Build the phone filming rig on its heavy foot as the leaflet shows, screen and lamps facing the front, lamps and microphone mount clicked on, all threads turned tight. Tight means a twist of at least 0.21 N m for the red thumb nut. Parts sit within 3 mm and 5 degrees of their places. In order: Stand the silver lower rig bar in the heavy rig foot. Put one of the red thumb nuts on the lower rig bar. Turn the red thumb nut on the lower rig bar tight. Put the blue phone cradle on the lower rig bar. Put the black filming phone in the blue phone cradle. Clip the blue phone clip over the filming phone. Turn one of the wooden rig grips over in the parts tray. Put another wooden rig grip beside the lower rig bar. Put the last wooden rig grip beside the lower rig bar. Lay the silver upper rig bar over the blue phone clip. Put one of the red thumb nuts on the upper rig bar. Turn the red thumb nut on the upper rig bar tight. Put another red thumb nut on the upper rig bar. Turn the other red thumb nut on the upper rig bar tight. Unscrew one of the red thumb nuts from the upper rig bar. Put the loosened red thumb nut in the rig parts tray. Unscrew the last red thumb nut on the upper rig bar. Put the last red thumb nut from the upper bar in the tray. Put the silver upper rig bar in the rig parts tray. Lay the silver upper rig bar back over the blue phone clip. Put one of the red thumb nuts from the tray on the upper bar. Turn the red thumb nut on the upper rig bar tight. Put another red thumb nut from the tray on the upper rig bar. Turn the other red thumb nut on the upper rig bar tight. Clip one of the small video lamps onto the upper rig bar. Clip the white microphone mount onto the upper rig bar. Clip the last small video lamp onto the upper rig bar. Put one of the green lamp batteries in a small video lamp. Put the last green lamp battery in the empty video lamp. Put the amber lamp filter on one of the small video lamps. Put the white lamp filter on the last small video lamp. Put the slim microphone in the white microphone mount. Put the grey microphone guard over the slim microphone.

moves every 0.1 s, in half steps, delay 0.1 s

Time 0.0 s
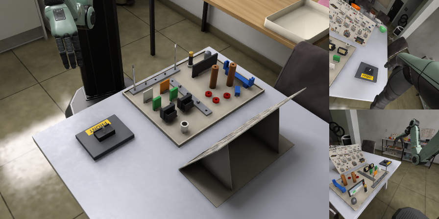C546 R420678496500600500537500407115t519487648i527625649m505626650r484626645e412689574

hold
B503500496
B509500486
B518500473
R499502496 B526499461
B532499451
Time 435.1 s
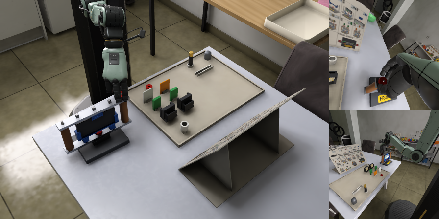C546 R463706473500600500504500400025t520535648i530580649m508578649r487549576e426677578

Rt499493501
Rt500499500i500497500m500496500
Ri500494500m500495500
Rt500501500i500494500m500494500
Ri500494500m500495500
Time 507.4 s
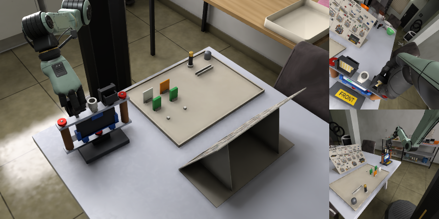C546 R428693446498600504556504417026t520533648i531577650m508578650r487552567e416667545

R500512500
R500514500
R500516500
R500518500
R500518502
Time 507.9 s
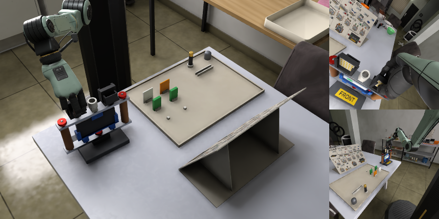C546 R428697446498600504556505417026t520533648i531577650m508578650r487552567e416667546

R500518500
R500520500
R500526500
R500530500
R498530502t503532489
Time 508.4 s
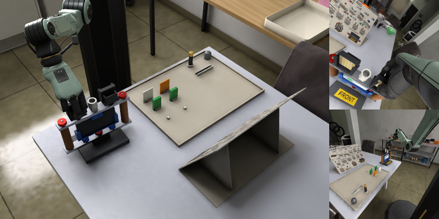C546 R428698445498600503556504417026t520532648i531577650m508577649r487552567e416668546

R498524502
R500514502
R500506500
R500498500
R500494502
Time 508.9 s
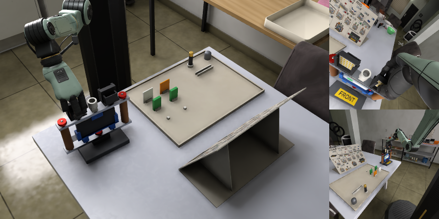C546 R428698445498600504556504417026t520532648i531577650m508577649r487552567e416668546

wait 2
Rt502520495i499489497m500491497
Rt500503499i500498499m500498499
Rt500499500i500501500m500501500
hold
Rt500500499
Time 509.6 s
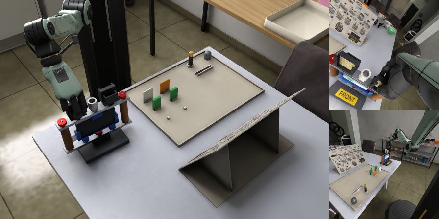C546 R428698446498600504556504417029t520530648i531579650m508579650r487552567e416668547

Rt500500499i500501500m500501500
Rt500496500i500504500m500504500
Rt500494500i500508499m500507499r500498505
Rt500496501i500506500m500505500r500499506
Rt500500501i500502500r500499506
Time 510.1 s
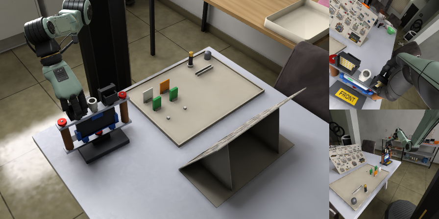C546 R428697446498600504556504417040t520525648i531585650m508585649r487551570e416668546

R498496500r500499506
R500482500r500498505
R500474500r500498504
R500476500
R500484500
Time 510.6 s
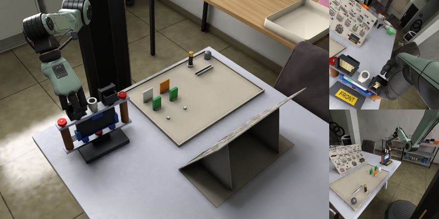C546 R428694446498600504556504417040t520526649i531586650m508586650r487548579e416667545

R500492500r500500501
hold
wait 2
Rt500497501i500504501m500497498
Rt500487502i497516503m498482488
Rt500474501i494527501m498469466
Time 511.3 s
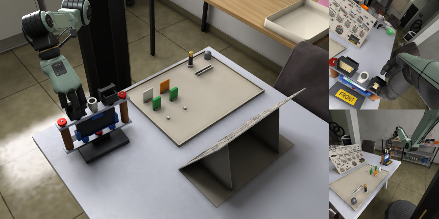C546 R428692446498600504556504417041t519526649i531587650m508585649r487548580e416667545

Rt501472500i494530498m500474453
Rt500475497i493522496m501487458
Rt500485497i494511497m501499478
Rm501500491
Rm500500497
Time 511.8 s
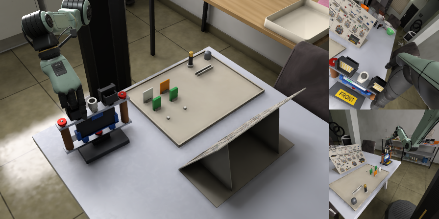C546 R428692446498600504556504417080t520489648i521624649m507553593r487548580e416667545

Rt500501500i500495501m500499498
R505484503500504498500t500504501i500491501
R512466510502510498500t500508501i500489501
R526458522503518495500t500510501i500490501
R540462534505526491500t500510500i500491500
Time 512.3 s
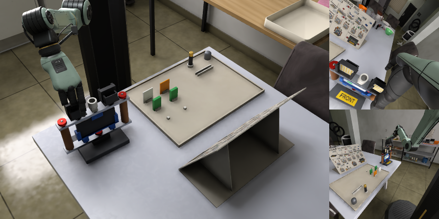C546 R429688447499600504553504415073t520492649i520615650m508552590r487548580e416667545

R547470541504532489500t500510500i500490500
R551478543504534489500t500510500i500490500
R551488545506534487500t500510500i500490500
R551494545504536487500t500511500i500489500
R549498545502536488500t500510500i500489500
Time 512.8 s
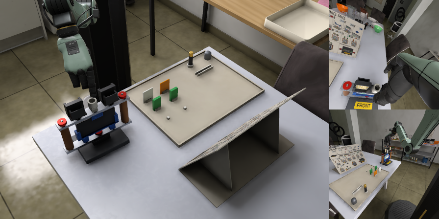C546 R443681458511599507526504403048t520508649i520599650m508552590r487548580e421671554

R551500545502534488500t500510500i500495500
R552504547502534486500t500499500
R552508547500534486500t500509499i501488498m500500498r500500498
R552514547498534488500t500501500i500498500m500501500r500501500
R552516547498536488500t500504500i499501500m500500501r500500501
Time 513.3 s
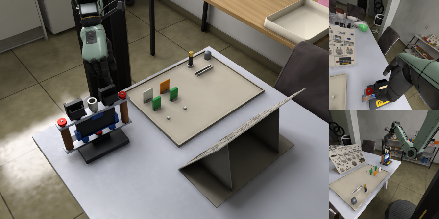C546 R457681470525597501492503400031t520519649i520587650m508552589r487548579e425675569

R552522547498536486500t500502500r500500501
R552526547496534486500
R552532547496534488500
R554536548496536488500
R554546548494536489500
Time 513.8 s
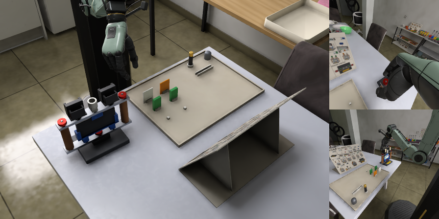C546 R472687483534593488459503409027t520524649i520588650m508552590r487548580e424678584

R554556548492534489500
R552568547492534489500
R549582543494532489500
R542592536495526491500
R532598527495520495500
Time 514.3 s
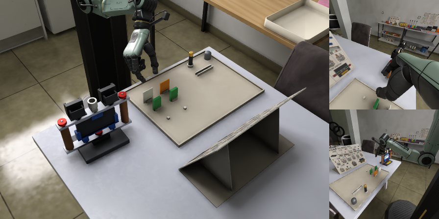C546 R487704495535588469431502427027t520524649i520588650m508552590r487548580e421678590

R521594519497514496500
R510584513499508496500
R505562505
R500540502
R500520500
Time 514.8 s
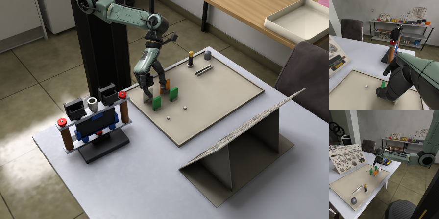C546 R492728500534586462423502436027t520524649i520588650m508552590r487548580e421678590

hold
hold
hold
hold
R498490498502494502500t500503500i500498500
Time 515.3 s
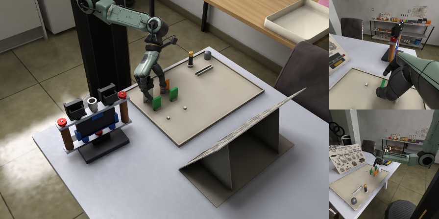C546 R492731500535586462423503436027t520524649i520588650m508552590r487548580e421678590

R498482498503486504500t499506500i500494500
R497482496503478506500t500509500i501491500
R497488494505472507500t500502500i500496500
R497490492505468509500t501508498i501492498m500500498r500500499
R497492492504466512500t500499500i500499500m500501500r499500500
